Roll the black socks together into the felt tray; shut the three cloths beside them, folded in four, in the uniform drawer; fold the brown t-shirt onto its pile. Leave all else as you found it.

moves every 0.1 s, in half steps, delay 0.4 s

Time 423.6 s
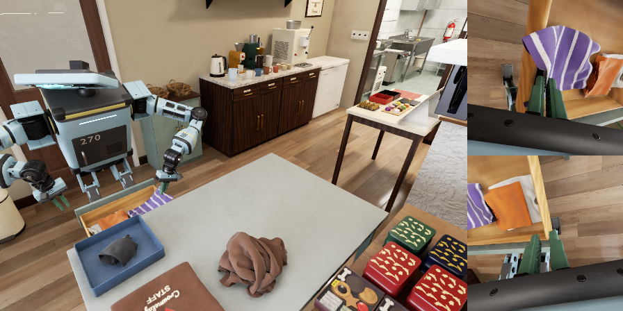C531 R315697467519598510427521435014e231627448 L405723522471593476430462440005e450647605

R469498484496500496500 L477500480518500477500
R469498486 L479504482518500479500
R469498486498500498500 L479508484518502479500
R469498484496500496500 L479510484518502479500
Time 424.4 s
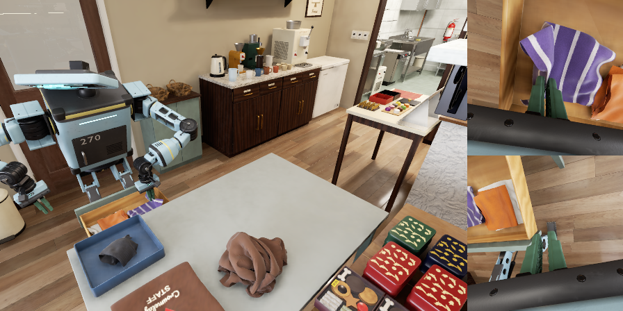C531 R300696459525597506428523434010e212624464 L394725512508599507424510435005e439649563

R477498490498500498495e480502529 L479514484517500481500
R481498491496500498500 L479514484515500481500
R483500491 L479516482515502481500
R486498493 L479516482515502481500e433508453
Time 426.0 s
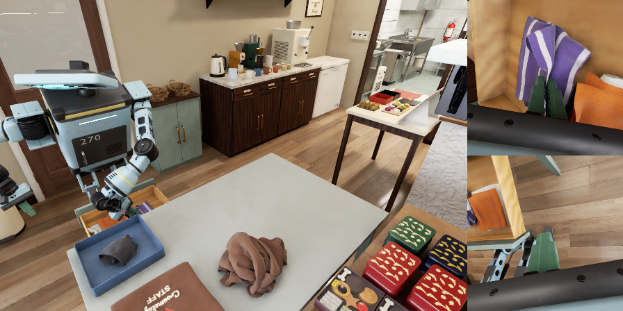C531 R289695454529596503429524433000e203622476 L378737499549577542442564450004e393660530

L492498493496500506514
L492498493496500506507
L492498495496500504514
L494496496496500504500
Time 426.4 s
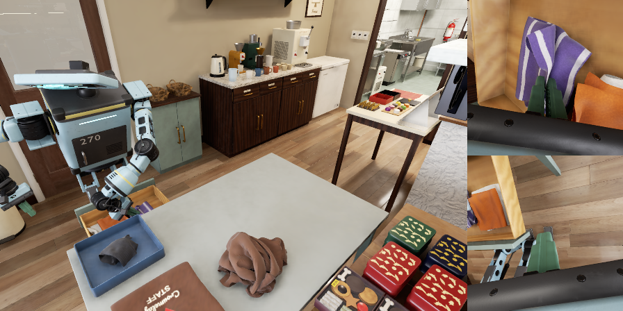C531 R289695454529596503429524433000e203622476 L378737499549577542441564450004e394660530

L494496496498500504500
L491496491496500506500
L485494485491500509500
L481492483489498511500
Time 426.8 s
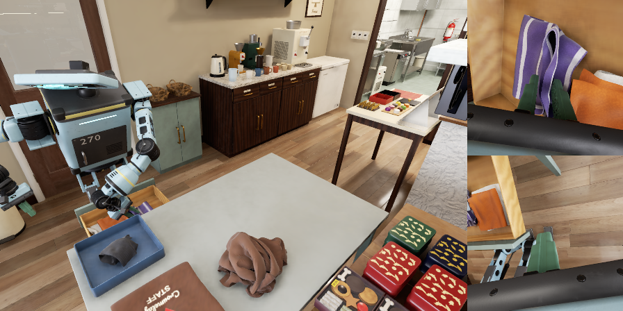C531 R289695454529596503429524433000e203622476 L377737498545581538439559448022e396659531

L479492482489498513503
L479486482491500513500
L481478485491502511500e514482497
L485470487491500509500
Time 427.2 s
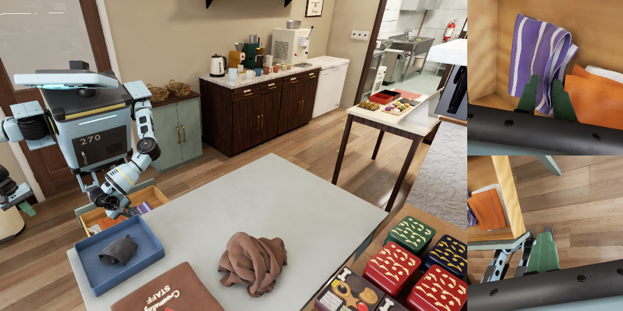C531 R289695454529596503429524433000e203622476 L374735496541584535436554445022e396658531

L489464491491500509500
L498458502491500511500
L507454513491500513500
L514452523489498513500
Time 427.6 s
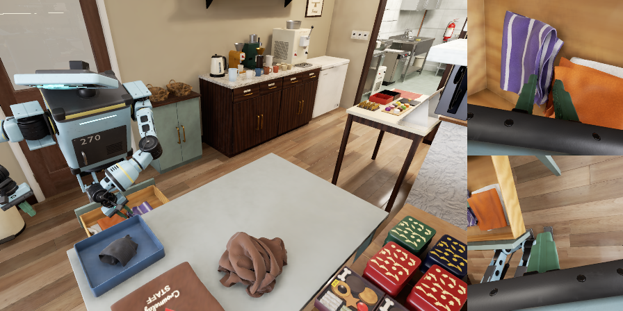C531 R289695454529596503429524433000e203622476 L369730492532591527431542441025e400655530

L520452532489500513500
L523454538491500513500e569474539
L523458540491500513500
L525464544489500513500
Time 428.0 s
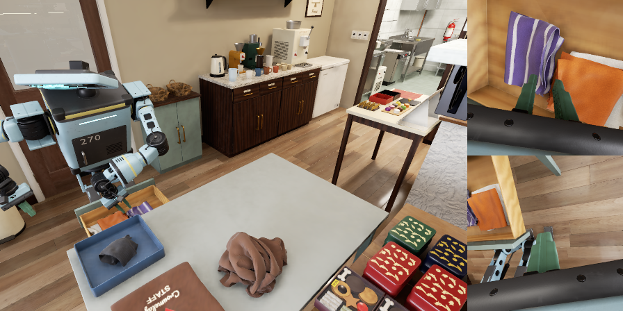C531 R289695454529596503429524433000e203622476 L370720494523595520428531438025e412651535

L526468548487498515500
L528472554487498519500
L528474560485500519497
L528478560485500517500
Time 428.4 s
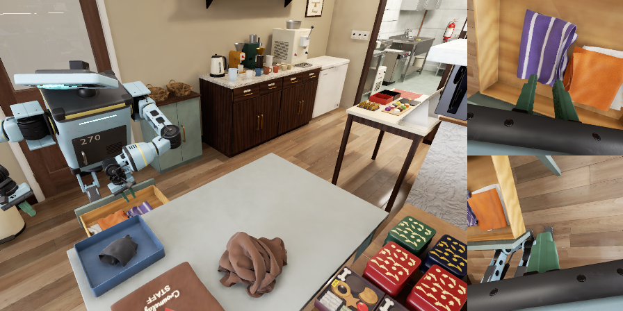C531 R289695454529595503429524433000e203622476 L375712502515598513425520436025e423647542

L526480556487500517500
L521484546491500513500e538488577
L516486533493500510500
L509492519496500506500
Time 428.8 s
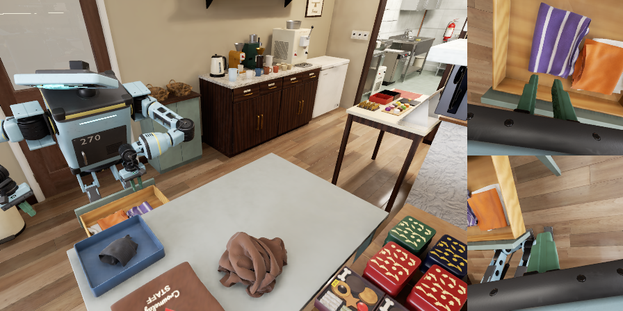C531 R290695454529595503429524433000e203622476 L381706514502600501424502435022e438645559

hold
hold
hold
L499512488502500498496
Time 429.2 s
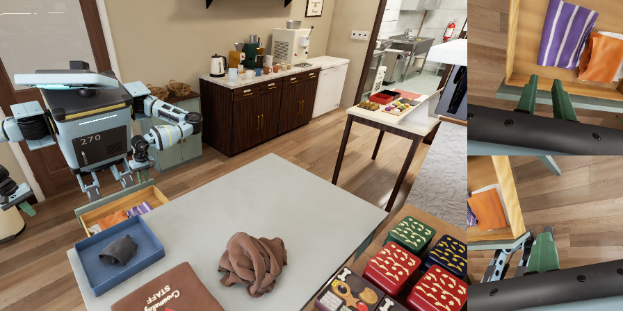C531 R289695454529596503429524433000e203622476 L385702523492599493425489435022e447643578

L496522474502500498493
L493532463502500498500
L491536455504500496496
L492540451504500494500
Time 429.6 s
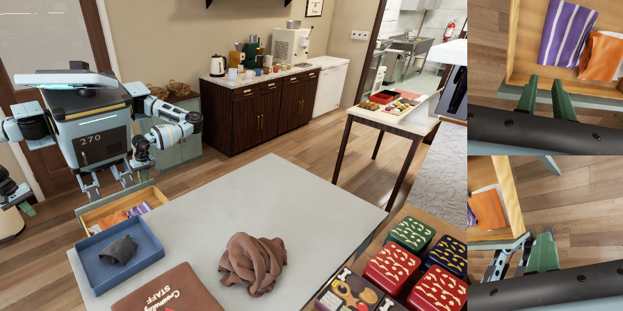C531 R289695454529596503429524433000e203622476 L385703522493599493425490435018e447644577

L492544447502500494500
L490548447502500496500
L490550447502500496496
L492550451502500496500e465516455
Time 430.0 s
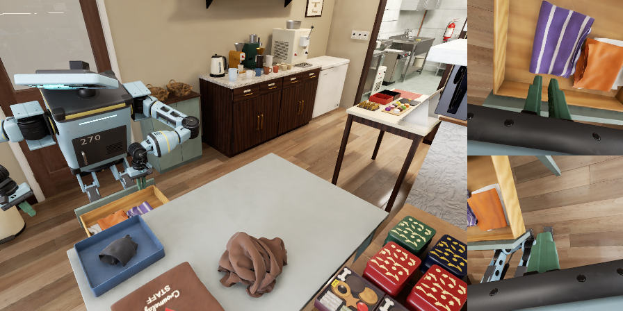C531 R289695454529596503429524433000e203622476 L384710514494600496424493435011e444647570

L491548459502500496495
L494542467
L496540478500500498500
L497540486
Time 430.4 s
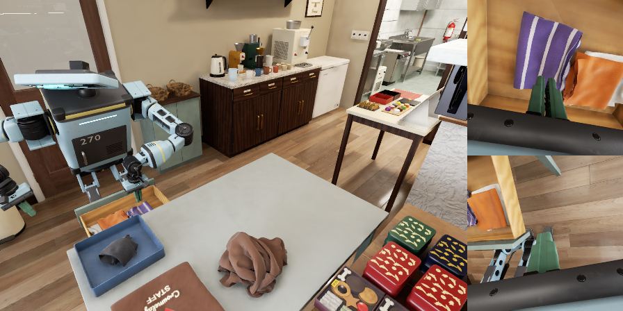C531 R289695454529596503429524433000e203622476 L381722501498600499424498435004e434653557

L497540492
L496538494
L498538496
L500530496
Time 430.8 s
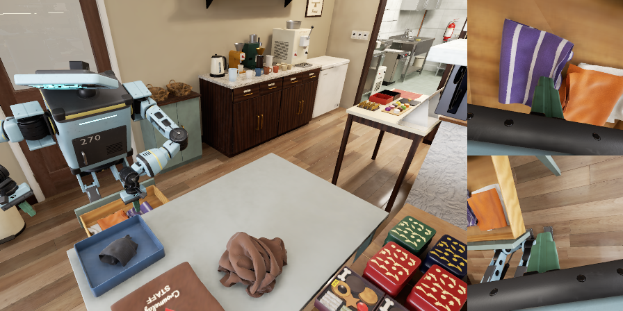C531 R289695454529596503429524433000e203622476 L380731496500600500424500435000e429657553

L498522498
L500512500
hold
L500486502
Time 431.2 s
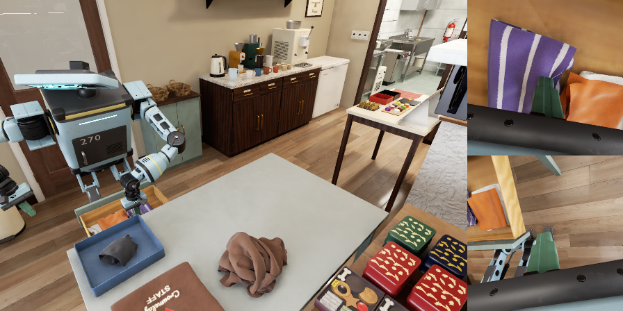C531 R289695454529596503429524433000e203622476 L380739495500600500424500435000e426661553

L500468502
L502450504e516470497
L502440506
L507438515
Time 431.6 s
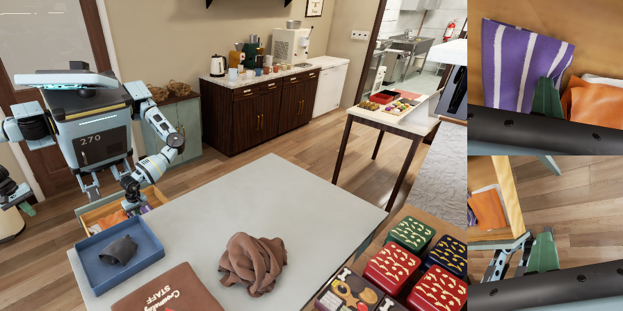C531 R289695454529596503429524433000e203622476 L380740495500600500424500435000e425662553

L514438523500500502500
L524434534498500504500
L529432544498500506500e549460548
L534430551498500506500
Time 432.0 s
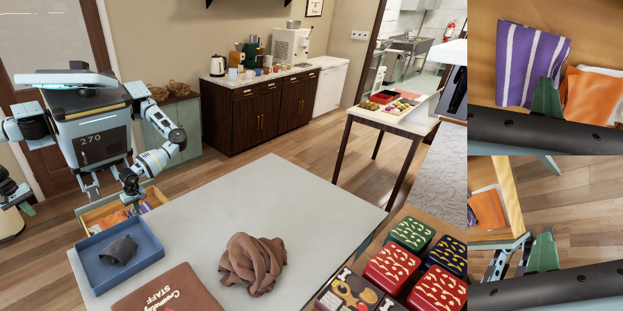C531 R289695454529596503429524433000e203622476 L380729496500600499424500435000e429657553

L538432555496500506500
L538438555496500506500
L534444551498500506500
L527454540498500504500
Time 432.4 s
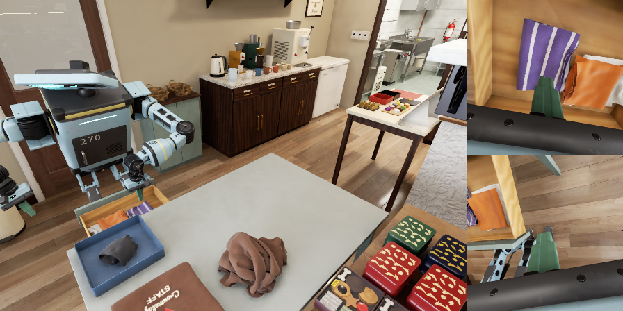C531 R290695454529596503429524433000e203622476 L386714504497600497424496435000e438650560

L522464530498500502500
L513482517
hold
hold
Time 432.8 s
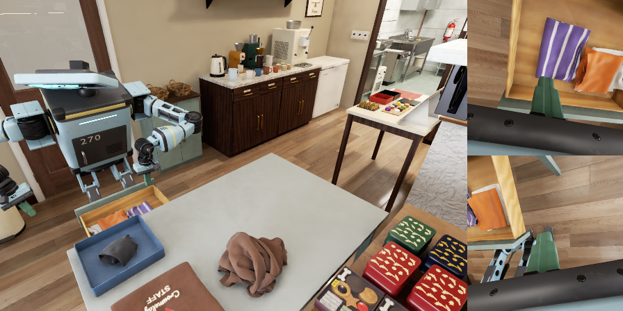C531 R290695454529596503429524433000e203622476 L393701516493600494425490435000e447642576

hold
hold
R499512508502500498500 L502494500500500500514
R499526514506500498500 L506486500500500498508
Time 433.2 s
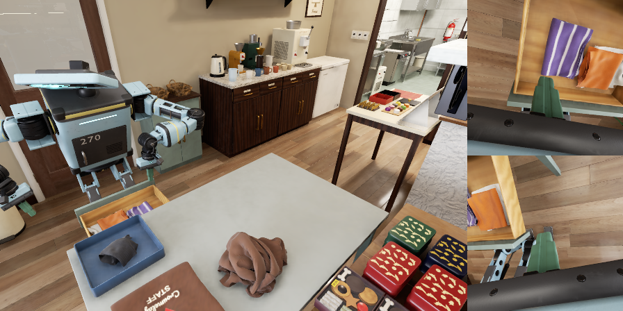C531 R289695454529596503429524433000e203622476 L396697519492599493425490435000e449639582

R497538520508500497500 L508482503498500498500
R498544524510500495500 L508480505498500498497
R498548528510498495500e505506492 L510478505498500496500
R498552530512498497500e505510488 L512474503498500496504
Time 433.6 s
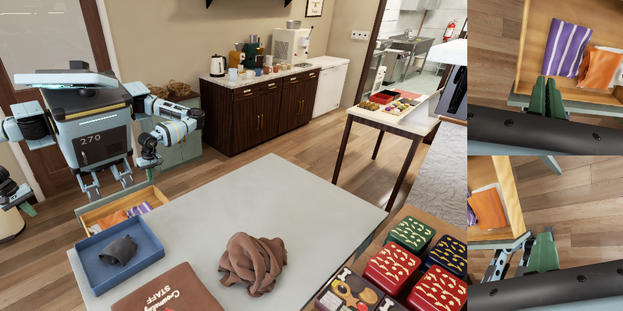C531 R289697455530595505430525434000e203622476 L396696519492599493425490435010e449639582

R498552532512498495500 L512472505498500496500e506476506
R497552534512498495500 L514470505500500494503
R499548536512500495500 L514468505500500494500
R501544538510500495500 L514468505498500496503
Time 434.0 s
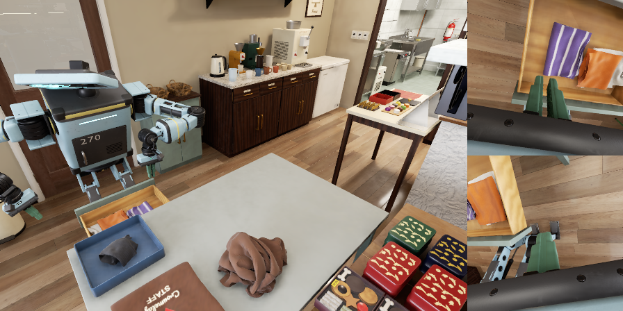C531 R289708462533593514431534436000e204623474 L398691520495600491424491435011e450636584

R505540546508500495500 L516468505498500496500
R510536557509498493500 L516466507498500494500
R515536567509498491500 L514464505498500494500
R521534574507500492500 L514466505498500494505
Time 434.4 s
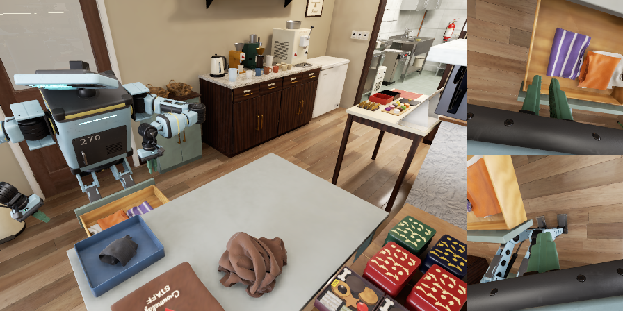C531 R289718468536591522433542438000e206624471 L401685521499600491424493435017e451632584

R529526568506500494500 L516466505498500494500
R536518561504500494500 L516468505498498496503
R542512551 L514470505498500496500
R547506546500500498500 L512472505498500496503
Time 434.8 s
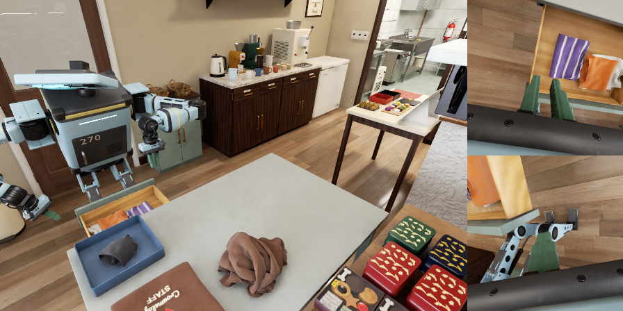C531 R291727482541587528436549441000e210627465 L404677522503599489424495435022e452628587

R551504540498500498500 L512472505498500494500
R553502540498500498500 L512474505
R551502538498500498500 L510478505500500496500e501480508
R548502534 L510480503498500496505
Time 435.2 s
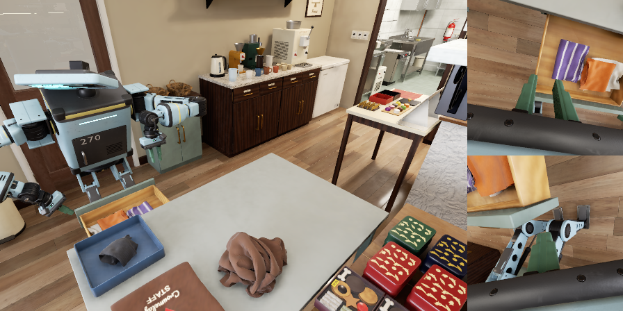C531 R301730496544585529438553442000e222635455 L407669524507599488424497435028e453623589

R540502527 L506484502
R529502520498500500500 L504488502
R513500511 L502492500500498498500
L502498500
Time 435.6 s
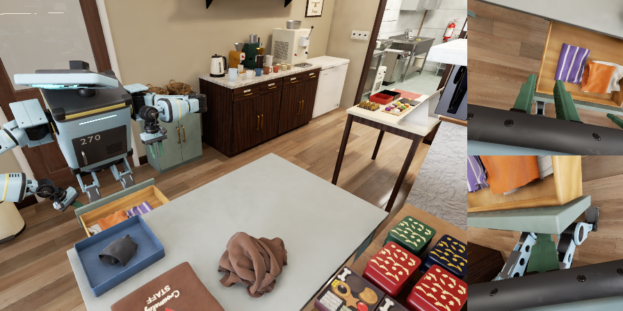C531 R312731503546584528439553441000e230643451 L409664525510599487424499435033e453620590

R500500500 L500500500500500500500
hold
hold
R504500494498500498500
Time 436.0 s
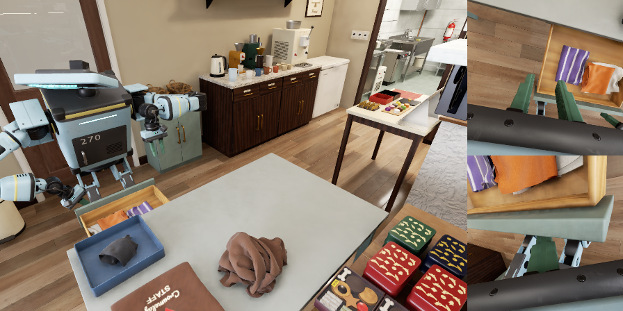C531 R317731507546585527439552440000e237650449 L410662525512598487424500435033e453618591

R509500489
R513500485496500500500
R517500481494500498500
R520500477492500497500
R522500476490500497500
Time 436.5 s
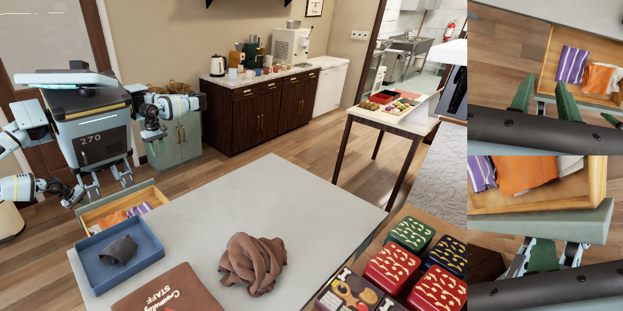C531 R317731506546584527439552440000e237650449 L410662525511598487424500435033e453618591

R526500470488502495500
R528500470488502493500
R532500468486502493500
R536502469484502493500
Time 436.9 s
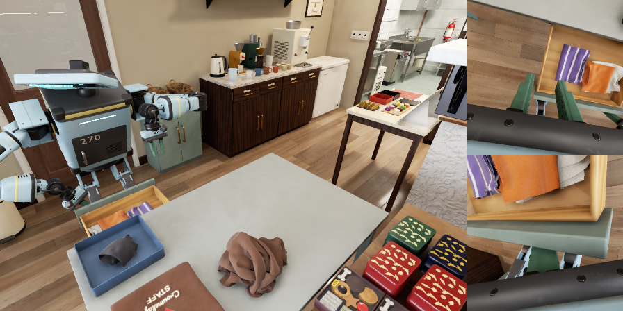C531 R321731502547585522440550437000e239650448 L410662525511598487424500435033e453618591

R538502469483502493500
R541502467481502493500
R541502465481502491500
R541500467481502491500
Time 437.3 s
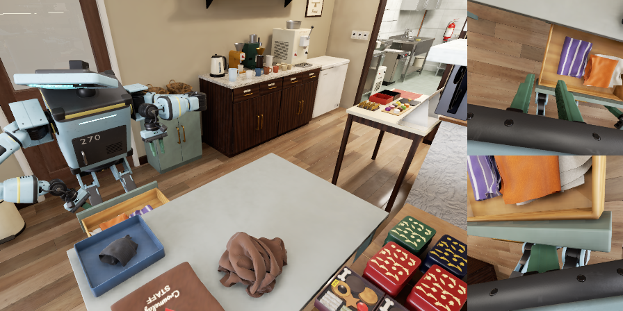C531 R327731496551585514441546434000e242652448 L410662525511598487424500435033e453618591

R541500467481504493500
R543502467478504494500e532520496
R545502465476506494500e536522497
R547502463477506492500e536526501
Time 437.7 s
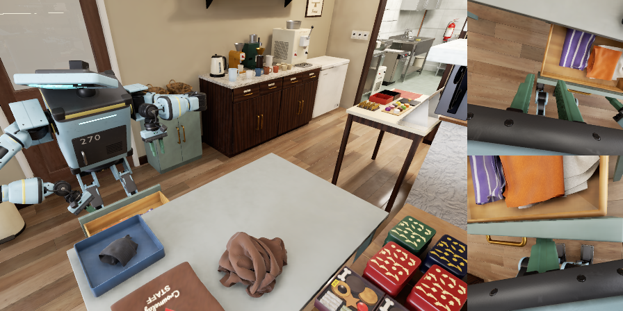C531 R334732489555583503442541429000e244655448 L410662525511598487424500435033e453618591

R547502463477506492500e534526503
R545502463474506494500e536526505
R541502463476508494500e534522505
R541502463479506492500e532520504
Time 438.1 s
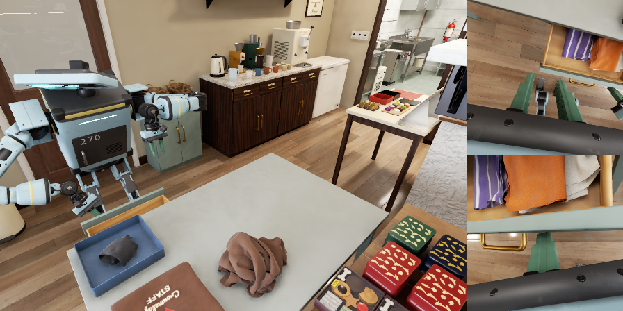C531 R342732482558580487441531426000e250659448 L410662525511598487424500435033e453618591

R539502463478506494500e532518504
R539500461480508495500e532518504
R539500459483508493500e530516504
R539500459483508493500
